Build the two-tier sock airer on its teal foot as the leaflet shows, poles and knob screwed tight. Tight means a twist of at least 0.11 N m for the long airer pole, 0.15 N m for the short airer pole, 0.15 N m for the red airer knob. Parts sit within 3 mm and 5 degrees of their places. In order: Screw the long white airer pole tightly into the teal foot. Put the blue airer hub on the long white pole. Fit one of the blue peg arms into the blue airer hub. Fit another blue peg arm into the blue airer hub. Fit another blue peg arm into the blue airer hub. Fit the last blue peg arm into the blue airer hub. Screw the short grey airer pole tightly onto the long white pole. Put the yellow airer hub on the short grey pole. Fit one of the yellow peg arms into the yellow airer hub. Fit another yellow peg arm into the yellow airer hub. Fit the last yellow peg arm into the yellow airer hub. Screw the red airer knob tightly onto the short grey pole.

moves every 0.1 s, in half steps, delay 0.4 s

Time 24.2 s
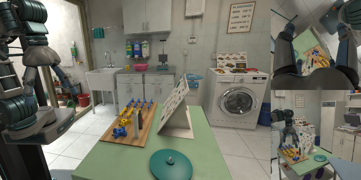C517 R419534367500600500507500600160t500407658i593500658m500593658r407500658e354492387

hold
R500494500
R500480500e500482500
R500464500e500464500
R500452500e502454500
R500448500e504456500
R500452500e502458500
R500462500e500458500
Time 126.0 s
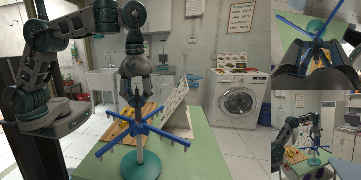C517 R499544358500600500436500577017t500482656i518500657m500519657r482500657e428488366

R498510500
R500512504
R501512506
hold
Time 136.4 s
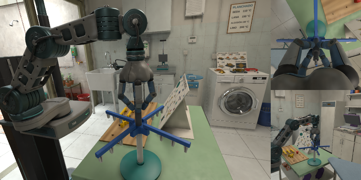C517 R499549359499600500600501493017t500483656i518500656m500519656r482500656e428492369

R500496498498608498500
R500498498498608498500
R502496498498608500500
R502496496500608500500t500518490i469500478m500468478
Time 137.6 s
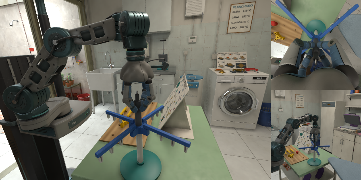C517 R499549359500600500426500433017t500483656i517500656m500519656r482500656e439493375

R500496498498588502500e492494499
R500496500500546500500
R498496500500514498500
R500496500
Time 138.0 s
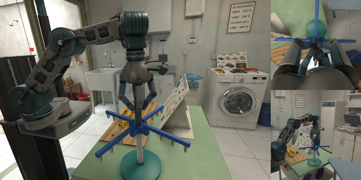C517 R499549359500600500400500506017t500483656i517500656m500519656r481500656e440493376

hold
R500496500500496500500t500510495i481500489m500481489r518500490
R500494500500490500500t500501499i498500499m500498499r502500499
R500494500500482500500t500498500i502500500m500502500r498500500
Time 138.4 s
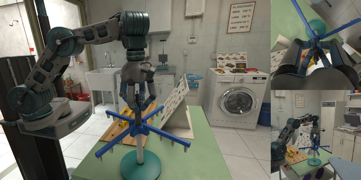C517 R499549359500600500407500536017t500483656i518500656m500519656r482500656e439493376

R500496500500470500500t500496500i504500500m500504500r496500500
R498498500500448500500t500494501i506500500m500505500r494500500
R498500500500416500500t500493501i507500500m500506500r493500500
R498500500500392500500m500504500r495500500
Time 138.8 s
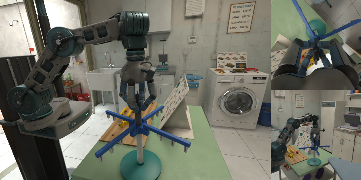C517 R499549359500600500405500532020t500482656i519500657m500520657r480500657e438492375

R498500500500382500500t500497501r498500501
R498498500502382500500i501500501
R500498500502382500500
R500498500502382500500t500499500
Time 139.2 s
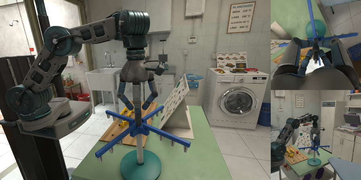C517 R499548358500600500401499484032t500475657i525500657m500526657r474500657e435492374

R500498500502382500500m500500501
R500498498502386500500
R502498498502392498500
R502498500502396498500e492518477
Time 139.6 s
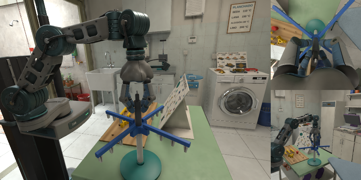C517 R499549359499600499449499414035t500473658i527500658m500527657r473500658e431491372

R500496500500392500500
R500496496500386500500
R500504498500382500500
R500502502502382500500
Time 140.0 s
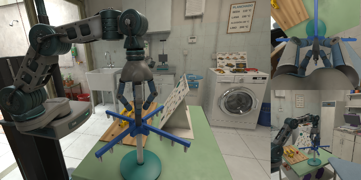C517 R499549359500600500530500405036t500472657i527500658m500527658r473500658e428492369

R500502500502382502500
R500502500500384502500
R500502500500384500500
R500500500502382500500
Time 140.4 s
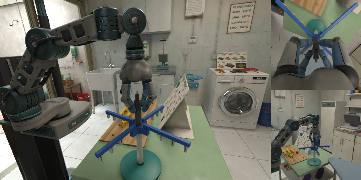C517 R499548359500600499591500459036t500472657i527500658m500527658r473500658e428493366

R500500498502382502500
R500502500500382502500
R500500500500382500500
R500500500500384500500
